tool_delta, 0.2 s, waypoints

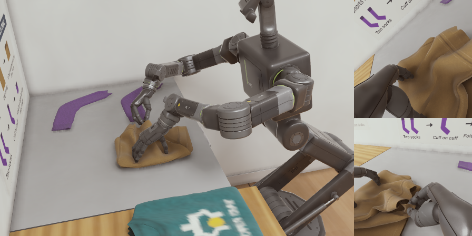R -175 897 1531, 25 78 -58, -94 5 -33, 0, tips 18 46 122, 23 58 127, 5 53 125, -13 48 122, -27 50 110. L -143 925 1343, -1 100 0, 97 1 22, 95, tips 16 9 123, 21 -97 126, 4 -106 125, -12 -107 121, -28 -104 102. Base. Camera 1746, -3 50 87, 100 5 0

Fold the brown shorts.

R494490497495501504500t503535478i496471485m500489494r500500500l500500500 L499500503499500500498t499499500i500504501m500500500r500500500l500500500 B500500500
